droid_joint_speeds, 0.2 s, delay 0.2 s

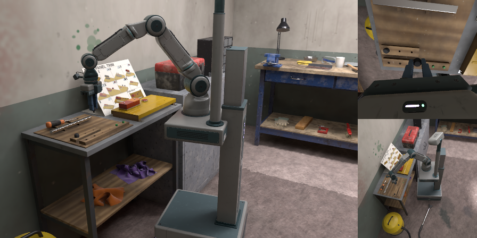R joints -38 31 0 91 0 58 40, 489 337 982, 0 0 -100, -4 -100 0, 21. Torso joints 504. Base. Camera -361 1606 1433, 29 -90 -33, -95 -31 0

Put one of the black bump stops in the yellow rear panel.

[0.34, -0.32, -0.06, 0.52, 0.03, -0.20, -0.41, 1.00, 0.000, 0.000, 0.000, 0.00]
